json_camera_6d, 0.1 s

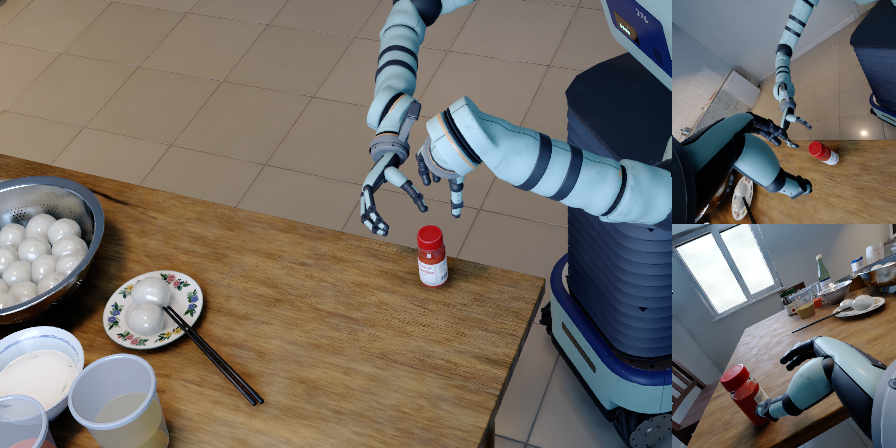R 103 -12 1578, 52 77 -38, -86 44 -27, 58, tips 13 3 105, 18 74 105, 3 74 105. L 146 -43 1368, 11 71 70, 35 63 -70, 61, tips 13 -3 105, 18 -76 106, 3 -76 105. Camera 1188, -14 -70 -70
{"right": {"position": [0.103, -0.012, 1.578], "rotation": [0.037, -0.462, -0.886, -0.855, 0.444, -0.267], "gripper": 0.058, "thumb": [0.013, 0.003, 0.105], "index": [0.018, 0.074, 0.105], "middle": [0.003, 0.074, 0.105]}, "left": {"position": [0.146, -0.043, 1.368], "rotation": [0.931, -0.319, 0.177, 0.348, 0.628, -0.696], "gripper": 0.061, "thumb": [0.013, -0.003, 0.105], "index": [0.018, -0.076, 0.106], "middle": [0.003, -0.076, 0.105]}}

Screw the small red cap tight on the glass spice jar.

{"right": {"position": [0.095, -0.025, 1.583], "rotation": [0.037, -0.463, -0.886, -0.854, 0.446, -0.269], "gripper": 0.059, "thumb": [0.013, 0.003, 0.105], "index": [0.018, 0.074, 0.105], "middle": [0.003, 0.075, 0.105]}, "left": {"position": [0.147, -0.042, 1.368], "rotation": [0.931, -0.319, 0.177, 0.348, 0.628, -0.696], "gripper": 0.061, "thumb": [0.013, -0.003, 0.105], "index": [0.018, -0.076, 0.106], "middle": [0.004, -0.077, 0.105]}}
